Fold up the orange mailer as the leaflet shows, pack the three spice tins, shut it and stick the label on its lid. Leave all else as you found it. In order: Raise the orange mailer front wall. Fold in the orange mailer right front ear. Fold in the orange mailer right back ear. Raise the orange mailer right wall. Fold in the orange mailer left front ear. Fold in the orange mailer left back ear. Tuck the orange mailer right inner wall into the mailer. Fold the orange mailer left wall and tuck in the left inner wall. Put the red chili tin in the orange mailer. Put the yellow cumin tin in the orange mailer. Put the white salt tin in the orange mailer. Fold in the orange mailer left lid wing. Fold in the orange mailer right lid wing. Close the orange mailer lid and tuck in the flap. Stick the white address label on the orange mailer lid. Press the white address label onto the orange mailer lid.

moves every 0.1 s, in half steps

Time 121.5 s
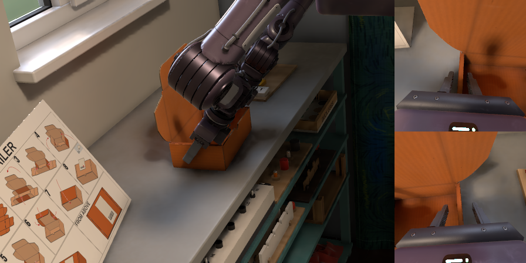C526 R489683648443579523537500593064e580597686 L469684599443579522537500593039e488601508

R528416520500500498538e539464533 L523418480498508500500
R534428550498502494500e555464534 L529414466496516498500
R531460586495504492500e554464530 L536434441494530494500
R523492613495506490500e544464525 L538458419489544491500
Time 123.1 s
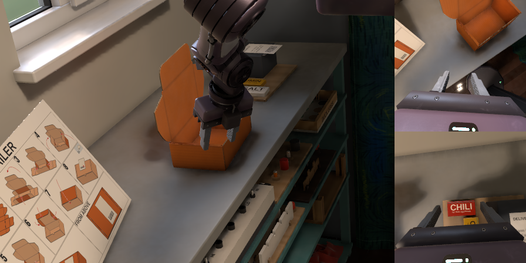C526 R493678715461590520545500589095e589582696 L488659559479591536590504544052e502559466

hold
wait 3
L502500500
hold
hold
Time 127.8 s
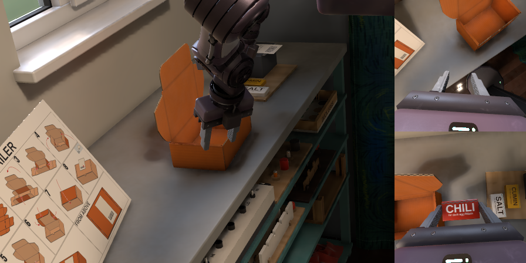C526 R498667663462591517540500591087e586585694 L488659559479591536590504544052e501559466

R469504388498496498500
R458508397498496498500e418536450
R453512405e418530444
R456512423500498500500e432524447
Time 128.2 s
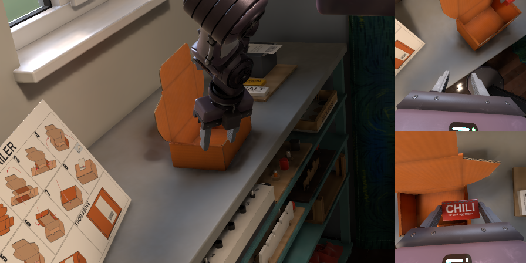C526 R488669640463592515538500592087e568594683 L488659559479591536590504544052e501559466

R468510444500498500500e451516458
R481504465500498500500
R493500485
R500500496
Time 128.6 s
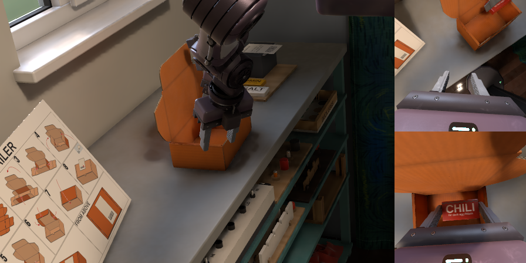C526 R483671631464592515537500593087e561596676 L488659559479591536590504544052e501559466

hold
hold
hold
R492524503
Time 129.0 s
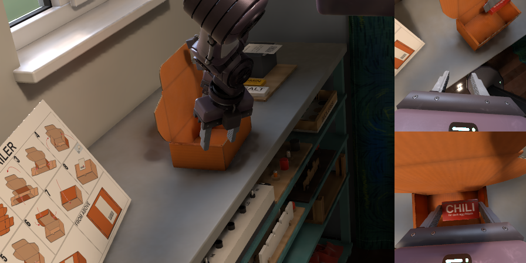C526 R483671631464592515537500593087e561596676 L488659559479591536590504544052e501559466

R483548507500498500500
R483554509
R485552509
R490546507 L504498502
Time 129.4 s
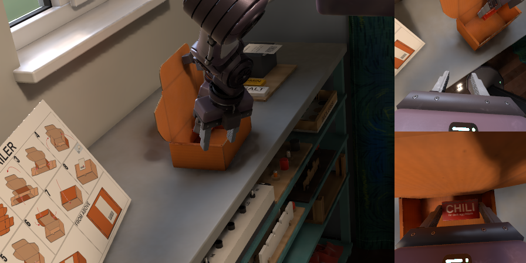C526 R478683632464592514536500593087e559598673 L488659559479591536590504544052e501559466

R494536506e491500491
R496528506
R496520504
R498518502
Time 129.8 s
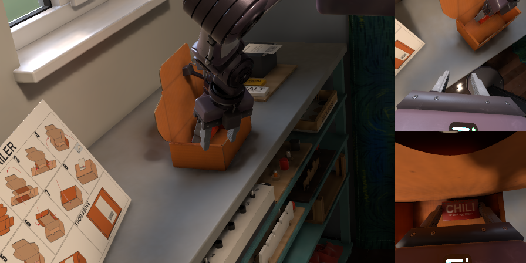C526 R477690633464592514536500593087e558599671 L488659559479591536590504544052e501559466

R498514502
hold
R502500500
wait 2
R504500502500500500510
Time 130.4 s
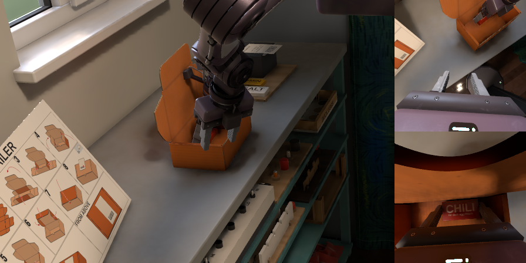C526 R476692633463592514536500593087e558599671 L488659559479591536590504544052e501559466

R504500502500500500509
hold
R502498500
hold
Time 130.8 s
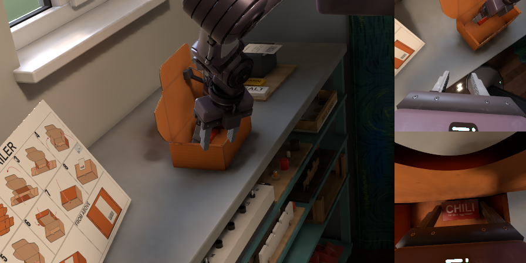C526 R476692633463592514536500593096e558599671 L488659559479591536590504544052e501559466

hold
R504496500
R504494500
R510474497
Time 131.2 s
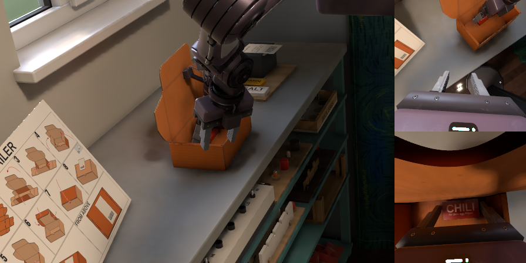C526 R476691633464592514536500593096e558599671 L488659559479591536590503544052e501559466

R517440493
R528416500500496500500e512482529
R535404511500490498500e517472539
R539422539502480496500
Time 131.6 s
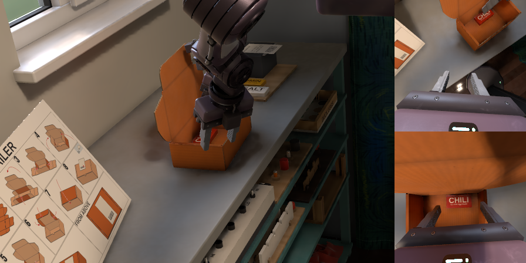C526 R482672634463592512531500595096e562595678 L488659559479591536590504544052e501559466

R542462579504468494500
R544490605504458494500
R543500611501452492500
R543506611501448492500e560450546
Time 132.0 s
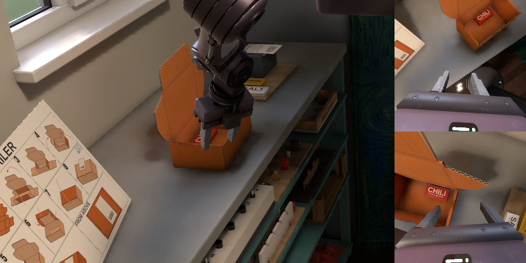C526 R492670657466594502498497600096e576586691 L488659560479591536590504544052e501559466

R542510609503446492500
R542510607505442492500
R542514607503440490500
R544518607503438490500
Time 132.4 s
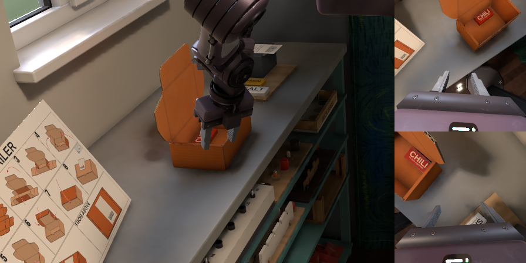C526 R501674681475596491454496589096e586577697 L488659559479591536590504544052e501559466

R544518609505436492500
R544516607505438492500
R542514601503442490500e462482497
R535512588503450492500
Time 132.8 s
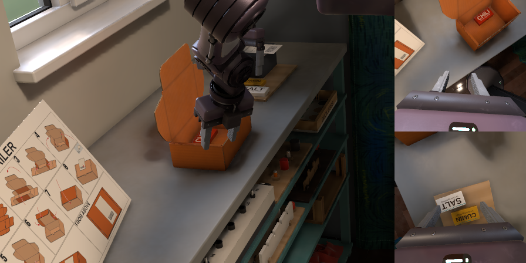C526 R510677704487598484419499559096e583573698 L488659560479591536590504544052e501559466

R525506568504464494500
R519504541504478496500
R509500517502488500500
R506500504
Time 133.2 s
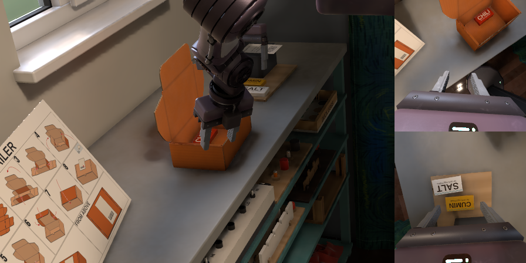C526 R513678712492598484411500545096e578572697 L488659560479591536590504544052e501559466

hold
R502498498
hold
hold
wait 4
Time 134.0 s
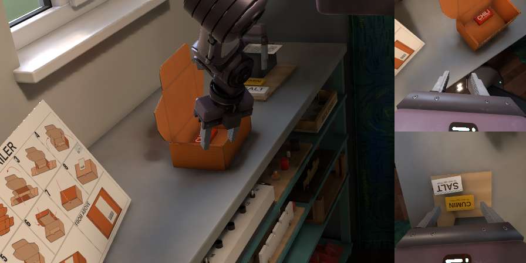C526 R513678712492598484411500546096e578572697 L488659560479591536590504544052e501559466

R504520496
R504540494
R504540494
R502532498
